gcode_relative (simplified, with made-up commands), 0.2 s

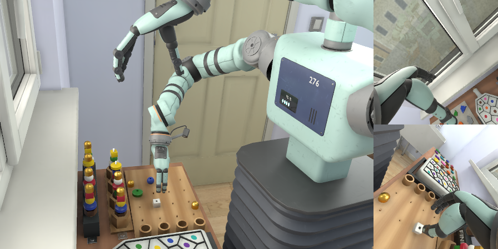R 357 -180 92, 0 0 -100, 36 93 0, 36, tips 12 15 105, 20 63 106, 5 64 105. L 482 83 530, 0 0 -100, -100 0 0, 81, tips 13 10 103, 18 -89 104, 3 -90 105. Base. Camera 637 590 705, -36 -82 -45, -93 37 8

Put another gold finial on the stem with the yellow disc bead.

T1 G91 G1 X-36.2 Y13.2 Z-25.1 A0.1 B0.1 C9.7 S35.7
